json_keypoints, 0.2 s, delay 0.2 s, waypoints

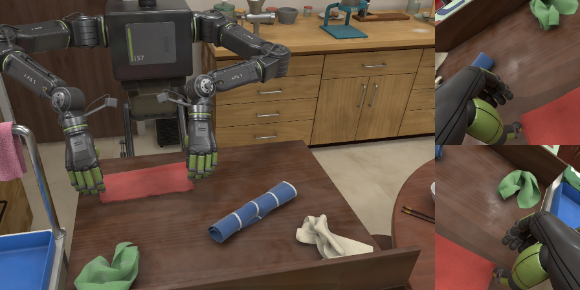R 580 -180 861, -4 17 -99, 100 6 -3, 36, tips 15 21 124, 21 72 125, 4 72 125, -13 73 121, -27 75 109. L 569 58 860, -2 -17 -98, -100 -2 3, 36, tips 15 -21 124, 21 -72 125, 4 -72 126, -12 -73 122, -27 -75 109. Base. Camera 1421 -54 1496, -82 18 -54, 20 98 1
{"right": {"points": [585.4, -199.9, 979.6, 552.4, -181.7, 862.3, 608.5, -178.2, 860.5], "thumb": [14.8, 21.0, 124.1], "index": [20.7, 72.3, 125.2], "middle": [3.5, 72.2, 125.4], "ring": [-12.6, 72.9, 121.2], "little": [-27.1, 75.2, 109.0]}, "left": {"points": [571.1, 79.4, 977.7, 540.4, 57.8, 860.3, 596.7, 59.2, 858.9], "thumb": [15.3, -20.9, 124.1], "index": [21.1, -72.3, 125.2], "middle": [3.9, -72.1, 125.5], "ring": [-12.4, -72.9, 121.6], "little": [-27.3, -75.0, 108.9]}, "base": [0.0, 0.0, 0.000]}

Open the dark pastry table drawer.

{"right": {"points": [572.7, -207.3, 1009.7, 541.0, -189.0, 892.2, 596.2, -186.4, 890.7], "thumb": [14.6, 22.2, 124.1], "index": [20.7, 72.4, 125.2], "middle": [3.6, 71.7, 125.3], "ring": [-12.7, 73.0, 121.2]}, "left": {"points": [566.8, 85.2, 1012.7, 536.6, 63.5, 895.3, 592.7, 65.3, 893.9], "thumb": [15.4, -20.6, 124.1], "index": [21.4, -72.2, 125.1], "middle": [4.5, -72.9, 125.4], "ring": [-12.3, -73.0, 121.9], "little": [-27.2, -75.1, 108.9]}, "base": [0.7, 0.2, -0.001]}
